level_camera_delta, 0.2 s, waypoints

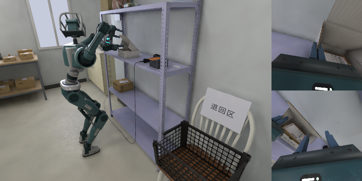R -162 138 1766, 79 33 51, 50 -83 -24, 56. L -159 278 1935, 85 2 52, 52 -4 -85, 2. Base. Camera 1406, -1 40 92, 100 3 0

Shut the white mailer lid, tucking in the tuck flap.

R514460527469489493500 L500499500500500499498 B500500500
